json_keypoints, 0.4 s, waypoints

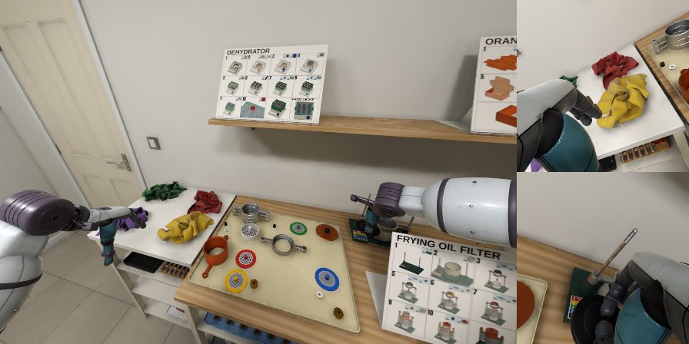R 766 -297 138, -1 -1 -100, 93 -38 -1, 1, tips 24 41 133, 27 70 136, 9 56 78. L 418 551 212, 0 0 -100, -98 -18 0, 119, tips 21 14 152, 30 -130 154, 6 -130 154. Base. Camera 135 22 683, 86 22 -47, 25 -97 0
{"right": {"points": [767.0, -295.8, 258.4, 756.0, -292.9, 138.5, 775.7, -301.0, 138.4], "thumb": [24.4, 41.3, 133.1], "index": [27.2, 70.2, 135.6], "middle": [8.5, 55.8, 78.1]}, "left": {"points": [417.3, 550.7, 331.7, 349.1, 538.9, 211.5, 485.9, 563.4, 211.9], "thumb": [21.4, 13.5, 151.9], "index": [29.9, -129.6, 153.6], "middle": [5.8, -130.1, 154.5]}, "base": [0.0, 0.0, 0.000]}

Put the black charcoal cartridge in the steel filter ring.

{"right": {"points": [847.0, -380.9, 259.1, 836.7, -380.9, 139.2, 856.8, -381.7, 139.1], "thumb": [25.2, 46.8, 131.1], "index": [28.2, 64.7, 133.0], "middle": [8.5, 55.8, 78.0]}, "left": {"points": [418.1, 550.9, 331.5, 349.8, 539.1, 211.4, 486.6, 563.6, 211.6]}, "base": [0.0, -0.1, 0.000]}
